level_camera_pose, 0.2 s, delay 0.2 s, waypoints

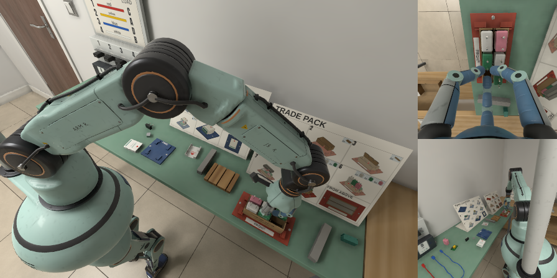R 209 603 257, -6 100 2, 88 4 48, 12, tips 0 -14 147, 12 7 147, -12 7 147. Base. Camera 1537, 2 73 68, 100 -2 0
R552651314494600502588504548012t500500500i500500500m500500500 B500500500

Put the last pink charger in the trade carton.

R549647318494600502588504548016t500499500i502501500m499501500 B499500500
